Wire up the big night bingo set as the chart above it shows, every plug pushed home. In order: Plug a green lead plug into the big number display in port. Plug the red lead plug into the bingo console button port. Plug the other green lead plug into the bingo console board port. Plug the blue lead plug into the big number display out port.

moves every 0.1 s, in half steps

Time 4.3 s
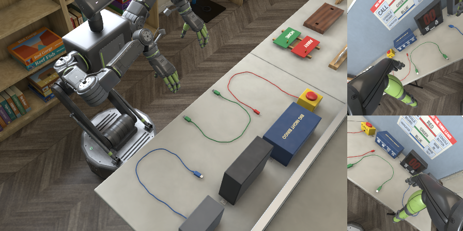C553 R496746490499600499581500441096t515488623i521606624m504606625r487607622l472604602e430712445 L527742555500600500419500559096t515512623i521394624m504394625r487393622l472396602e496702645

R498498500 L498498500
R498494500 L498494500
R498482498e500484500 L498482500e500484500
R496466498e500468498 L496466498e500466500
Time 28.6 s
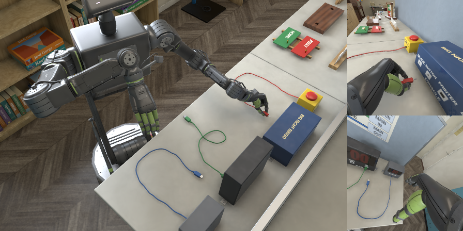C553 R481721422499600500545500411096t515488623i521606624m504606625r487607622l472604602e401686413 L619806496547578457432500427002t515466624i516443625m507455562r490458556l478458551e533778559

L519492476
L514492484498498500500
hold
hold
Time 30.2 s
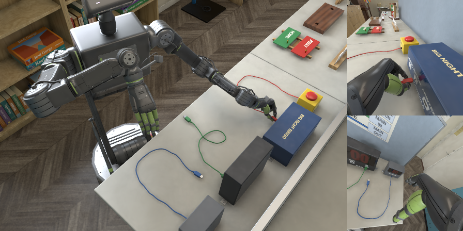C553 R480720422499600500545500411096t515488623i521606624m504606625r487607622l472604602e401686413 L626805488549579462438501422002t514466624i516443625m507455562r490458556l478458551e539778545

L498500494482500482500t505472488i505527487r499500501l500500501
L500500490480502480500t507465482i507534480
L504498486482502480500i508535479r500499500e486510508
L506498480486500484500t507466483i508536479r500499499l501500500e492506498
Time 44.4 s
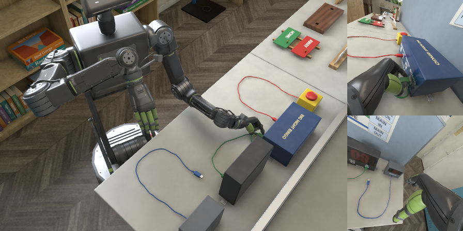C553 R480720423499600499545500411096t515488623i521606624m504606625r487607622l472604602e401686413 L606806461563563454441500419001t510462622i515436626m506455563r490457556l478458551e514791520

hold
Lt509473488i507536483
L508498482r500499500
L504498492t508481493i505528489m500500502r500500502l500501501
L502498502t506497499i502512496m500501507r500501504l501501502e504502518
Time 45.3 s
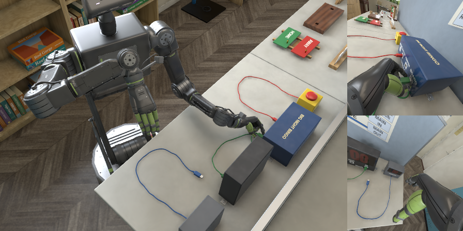C553 R481721421499600500545500410096t515488623i521606624m504606625r487607622l472604602e401686413 L605807463561561450437500423011t515471624i515434626m506457573r490459564l479461558e513793526

L465504535496512494500t500501500l500500502
L486498514498504498500i499501500r500501501
hold
Li500501500
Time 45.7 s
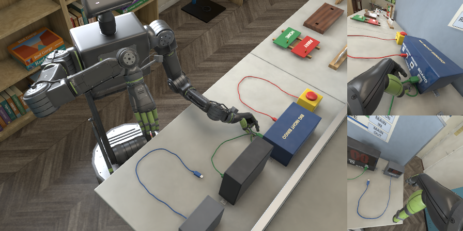C553 R480720422499600500545500411096t515488623i521606624m504606625r487607622l472604602e401686413 L601807468560559446433500426012t516473624i515434625m506457574r490460566l479461560e509794534

hold
hold
L496496502t499495500i500505500
hold
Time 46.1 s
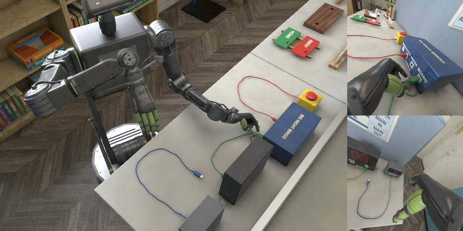C553 R480720422499600500545500411096t515488623i521606624m504606625r487607622l472604602e401686413 L601807467560559446433500426012t516472624i515434625m506457574r490460566l479461560e509794534

L496498502t499495500i500505500
Lt500495500i501506500
Lt500495500
L500496500t500497500i500502500
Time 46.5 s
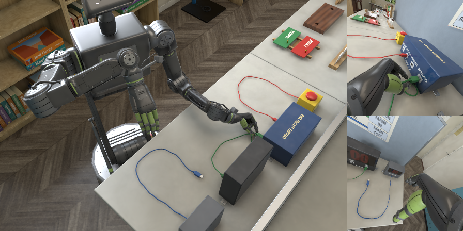C553 R480720422499600500545500411096t515488623i521606624m504606625r487607622l472604602e401686413 L601807468560559446433500426001t515466625i516441626m506457574r490460566l479461560e509794535

Lt501492497i501509497m500500499r500500499l500500499
L500496498t500499500i500501500m500499500r500500501
L502496494t501493498i501508498m500500499r500500499
L506494490t502487496i503513495m500500497r500500497l501500497
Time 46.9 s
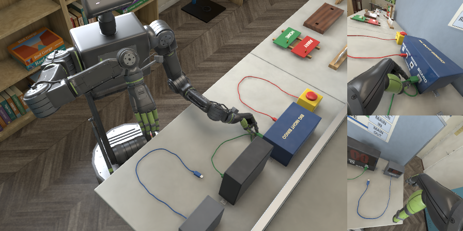C553 R480720422499600500545500411096t515488623i521606624m504606625r487607622l472604602e401686413 L601807467560559446433500426000t514463624i516444626m506456573r490460566l478461559e509794534

L508492484t502484494i503516493
L507492476t502488496i502513495m500500497r500500497
L509494472t502489497i501512496m500500497r500500497l501499498
L511494470t503489496i502513495m500500497l501499498
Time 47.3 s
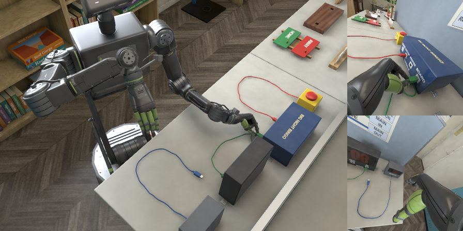C553 R480720423499600499545500411096t515488623i521606624m504606625r487607622l472604602e401686413 L601807466560560447434500425000t513461623i516444625m506456570r490460562l479461556e510794531

L513494472498504498500m500500497r500500497l500500498
Lt503491497i502512496m500500497r500499497l500500498
Li502512496m500500497l500500498
Lt503490497i502514495m500500497r500499498l500499498
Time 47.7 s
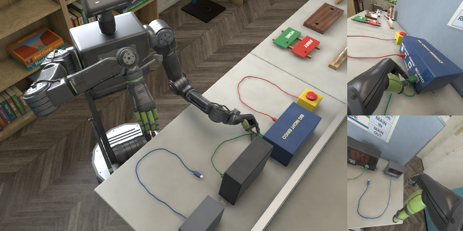C553 R480720423499600499545500411096t515488623i521606624m504606625r487607622l472604602e401686413 L602807465560560447434500425000t513460623i516443626m507456565r490459558l479460553e511794530

L509494476t503491497r500499498l500499498
L509496474m500499498
L511496472i502513496r500499499l500499499
L511496472r499499499
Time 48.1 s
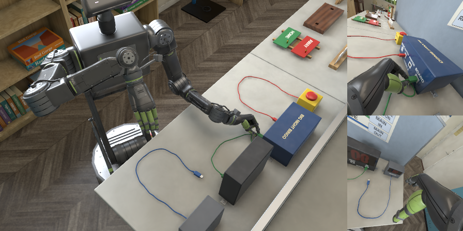C553 R480720423499600499545500411096t515488623i521606624m504606625r487607622l472604602e401686413 L602807465561560448434501425000t513460623i516443626m507455563r490459557l478459551e511794530

Le516494494
hold
Lt503493498i502512496r500499500
L509494474t503494498
L506494486498502498500t503502500i501504498m500500502r500500502l500501501
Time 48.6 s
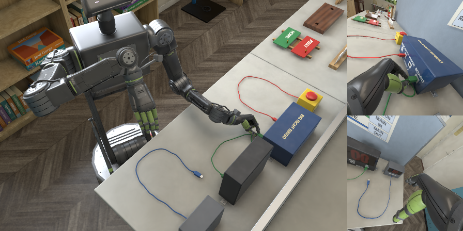C553 R480720423499600499545500411096t515488623i521606624m504606625r487607622l472604602e401686413 L602807465561560447434500425000t513460623i516442626m507455563r490457556l478458551e512793530

L500494500500500498500t503516502i500489500m500503504r500502506l500501503
L498490502500500500500t502525501i499479500m500501509l501503506
L496486502500500500500t500523501i499477500r500501507l501502507
L494480506i500484500m499499505
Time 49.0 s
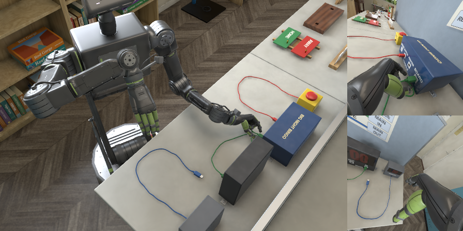C553 R480721421499600500544500410096t515488623i521606624m504606625r487607622l472604602e401686413 L602806465561560448434501424026t515481625i515424626m507457571r490459563l479461557e511794530

L490472510i500495500m499500503r500501503
L488466512m500500502r500500502
L488462510i500502500r500500501
L488460510
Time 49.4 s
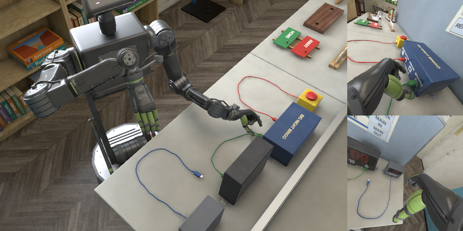C553 R480720422499600500545500411096t515488623i521606624m504606625r487607622l472604602e401686413 L600800467561560448435501424034t515487625i515419626m506457574r490460566l479461559e510794532

L486462510e504498506
L488466510
L490472508
L492484506
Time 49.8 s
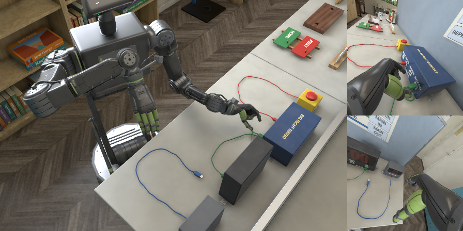C553 R480720422499600500545500411096t515488623i521606624m504606625r487607622l472604602e401686413 L598792469561560448435501424033t515487625i515420626m506456574r490460566l479461559e511793533

hold
hold
hold
B500497500
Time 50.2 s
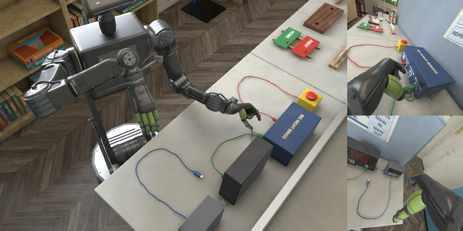C553 R480720422499600500545500411096t515488623i521606624m504606625r487607622l472604602e401686413 L598792470561560448435501424033t515487625i515420626m506456574r490460566l479461559e511794533

B501490500
L496496500 B502479500
B502468500
B502458500
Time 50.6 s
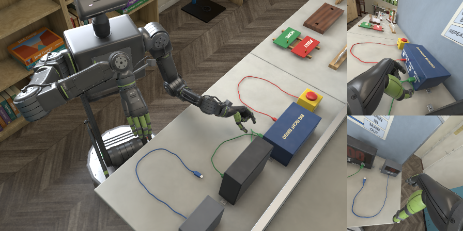C553 R472720416499600500545500411096t515488623i521606624m504606625r487607622l472604602e393686408 L589792464561560448434500424033t515487625i515420626m506456574r490460566l479461559e503794528

B503450500
B504444500
B504440500
B504437500
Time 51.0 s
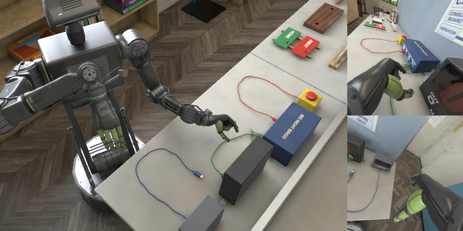C553 R449720403499600500545500411096t515488623i521606624m504606625r487607622l472604602e373686396 L567792451561560448435501424033t515487625i515420626m506456574r490460566l479461559e482794516

B504437500
B504439500
B504442500
B504447500
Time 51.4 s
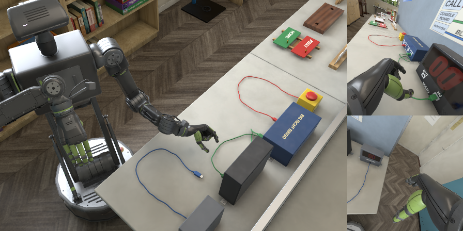C553 R426720390499600500545500411096t515488623i521606624m504606625r487607622l472604602e349686383 L543792438561560448435501424033t515487625i515420626m506456574r490460566l479461559e459794503

B503454500
B502463500
B502473500
B501484500
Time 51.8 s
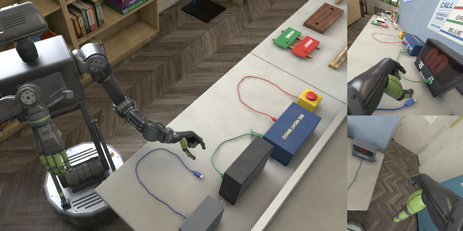C553 R412720382499600500545500411096t515488623i521606624m504606625r487607622l472604602e335686374 L530791430561560448435501424033t515487625i515420626m506456574r490460566l479461559e444794494

B500494500
hold
hold
hold
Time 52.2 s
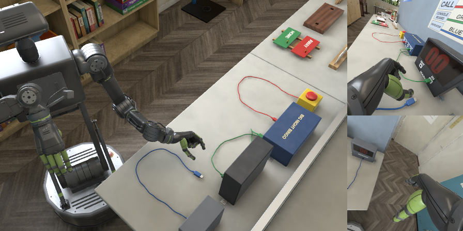C553 R413720383499600499545500411096t515488623i521606624m504606625r487607622l472604602e334686373 L530792431561560448435501424033t515487625i515420626m506456574r490460566l479461559e443794493

hold
L494496498
L492502494502498502500
L490508490504496506500
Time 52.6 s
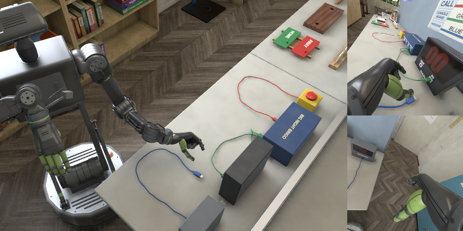C553 R412720382499600500545500411096t515488623i521606624m504606625r487607622l472604602e333686373 L529793429561561449435501424033t515487625i515420626m506456574r490460566l479461559e443794493

L484516484508494510500e510496480
L479520478510492512500e520492480
L477524475510492514500e515494470
L475526473510492514500e513494466
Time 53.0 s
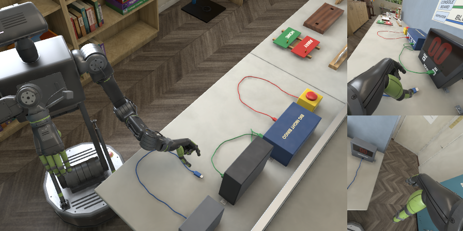C553 R413721382499600500545500411096t515488623i521606624m504606625r487607622l472604602e333686373 L525799424557570457440500420033t515487625i515420626m506456574r490460566l479461559e445792487

L477522477510492512500e517492472
L482516482508494510500e513490474
L486512486506496510500
L490508490504496506500
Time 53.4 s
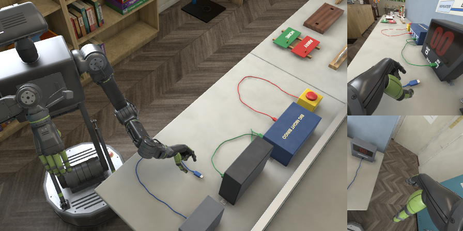C553 R413720382499600500545500411096t515488623i521606624m504606625r487607622l472604602e333686373 L521803421553577464443501418033t515487625i515420626m506456574r490460566l479461559e447791481

L494504494
hold
hold
L498496502
L500500502500500502500t500494500i500506500
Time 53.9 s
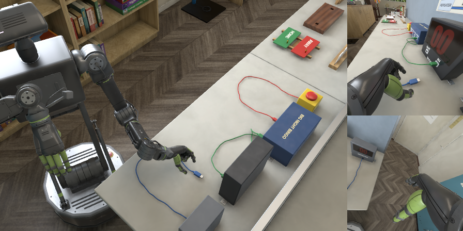C553 R413720382499600500545500411096t515488623i521606624m504606625r487607622l472604602e333686373 L521803420553577465444501417033t515487625i515420626m506456574r490460566l479461559e447791480

L516518496t500488500i500512500
L532536491t500488500i500512500
L532540491t500489500i500513500
L526536493498500500500t500489500i500506500
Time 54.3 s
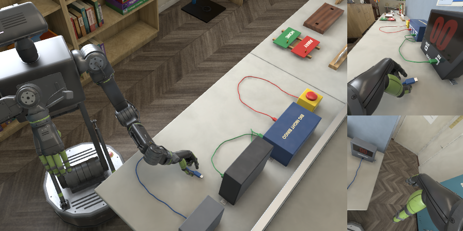C553 R413720382499600500545500411096t515488623i521606624m504606625r487607622l472604602e333686373 L527811418552578465444500417012t515473625i515435626m506456574r490460566l479461559e449790479

L514524496t500496500i500507500
L504514500t500496500
Lt500498499i500504499
L498500502t501492497i501508497m500500498r500500498l500500499
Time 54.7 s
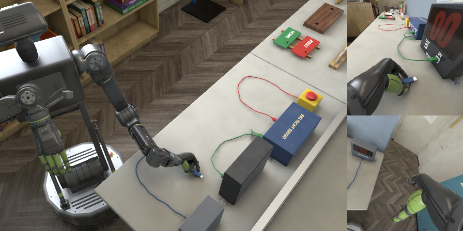C553 R413720382499600500545500411096t515488623i521606624m504606625r487607622l472604602e333686373 L529814418552577464444500417006t515469625i515439626m506456574r490460566l479461559e449790478

Lt501487496i502513496m500500497r500500497l501500497
Lt501486496i502513496m500500497
Lm500500497r500500497l501499497
Lt501486496i502513495m500500497r500500497l501499497
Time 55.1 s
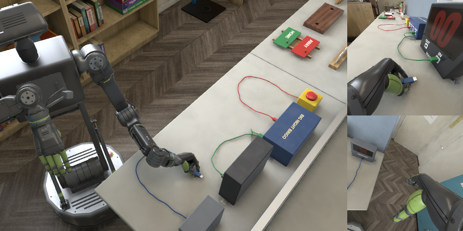C553 R413720382499600500545500411096t515488623i521606624m504606625r487607622l472604602e333686373 L529814418552577464444500417004t515468624i516440625m507456570r490460562l479461556e449790478

Lm500500497
Lm500500497r500500497l500500498
hold
Lm500500497r500499497l500500498
L498496500
L498486502m500500497r500499498l500499499
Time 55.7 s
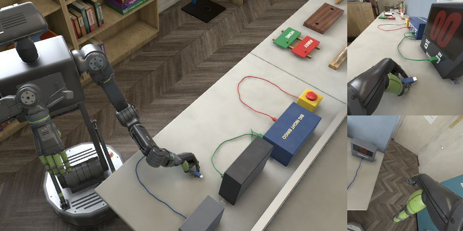C553 R413720382499600500545500411096t515488623i521606624m504606625r487607622l472604602e333686373 L529814418552577464444500417005t515468624i516440625m507456566r490459558l479460553e449790478

L500472504
L508456508e518494502
L518444512500502500500t502486496m500499498r500499499l500499499
L535436521500504500500
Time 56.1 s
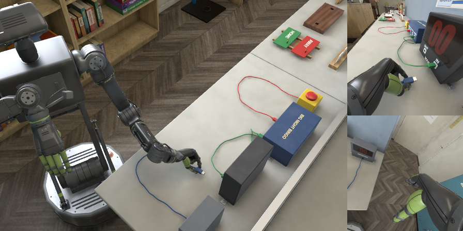C553 R413720382499600500545500411096t515488623i521606624m504606625r487607622l472604602e333686373 L531806419552577464443500417005t515468624i516440625m507456563r490459557l478459552e452789479

L553434531500506500500
L573448540500508500500r499499499
L583470546500510500500
L585496548500510500500e547478537
